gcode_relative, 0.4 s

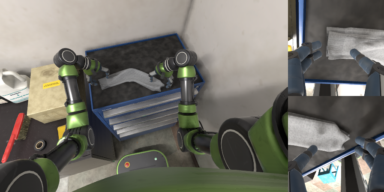R 507 -179 650, 4 8 -100, -42 -90 -9, 79, tips 0 -49 146, 12 48 147, -12 48 147. L 588 149 649, 3 -12 -99, 26 -96 12, 59, tips 0 39 145, 12 -38 147, -12 -37 147. Base. Camera 97 -12 1311, 46 -8 -89, -18 -98 0

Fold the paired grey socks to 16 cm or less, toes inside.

T1 G91 G1 X0.2 Y1.0 Z-20.0 A-0.1 B0.0 C1.8 S80.2
T2 G91 G1 X-0.5 Y0.1 Z-19.2 A0.0 B0.0 C0.0 S59.7
